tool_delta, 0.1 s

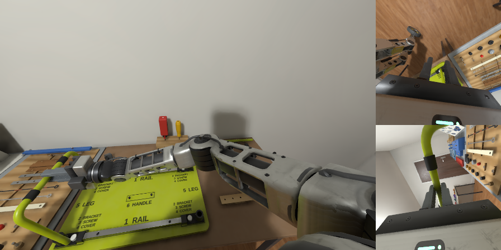R -424 343 235, -99 -5 -14, -5 100 -1, 15. L -463 298 -45, 1 100 1, -74 0 67, 29. Base. Head -26 34. Camera 562, 0 55 83, 100 0 0

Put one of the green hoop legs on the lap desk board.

R502504499499501500485 L500501500 B500500500
